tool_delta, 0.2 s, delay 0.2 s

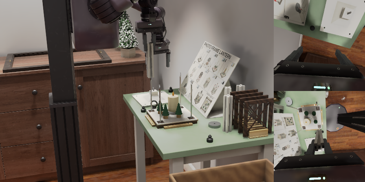R 42 365 1719, 1 100 0, -97 1 -24, 25. L 93 546 2089, 0 100 0, -90 0 -43, 110. Base. Camera 682, -1 31 95, 100 4 0

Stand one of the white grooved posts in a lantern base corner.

R501500509500500500475 L500500500 B500500500
